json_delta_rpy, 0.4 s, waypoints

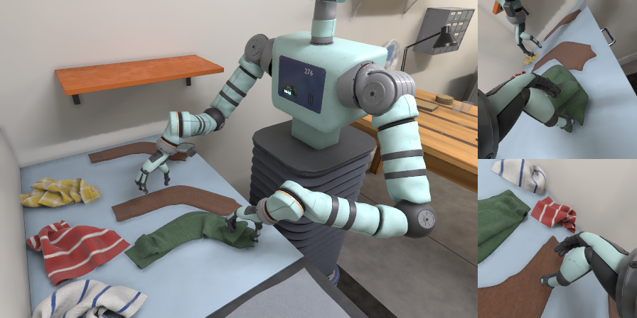R 532 -108 871, 0 0 -100, 100 1 0, 53, tips 12 6 104, 18 72 105, 4 72 105. L 387 155 829, 5 -9 -99, -50 86 -10, 51, tips 12 -8 105, 18 -71 105, 3 -71 105. Base. Camera 727 594 1414, -49 -69 -53, -83 56 3

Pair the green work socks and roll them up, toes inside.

{"right": {"position": {"x": -0.5, "y": 0.2, "z": 0.4}, "rotation": {"roll": -0.1, "pitch": 0.3, "yaw": -0.5}, "thumb": {"thumb_x": -0.2, "thumb_y": -0.2, "thumb_z": 0.0}, "index": {"index_x": 0.0, "index_y": 0.2, "index_z": 0.0}, "middle": {"middle_x": 0.0, "middle_y": 0.2, "middle_z": 0.0}}, "left": {"position": {"x": -1.2, "y": 3.3, "z": -0.8}, "rotation": {"roll": 0.1, "pitch": 0.0, "yaw": 0.0}, "grip": 0.79, "thumb": {"thumb_x": 1.0, "thumb_y": 6.5, "thumb_z": 0.0}, "index": {"index_x": 0.0, "index_y": -6.6, "index_z": 0.0}, "middle": {"middle_x": 0.0, "middle_y": -6.5, "middle_z": 0.0}}, "base": {"forward": 0.6, "left": 0.9, "turn_left": -0.1}}
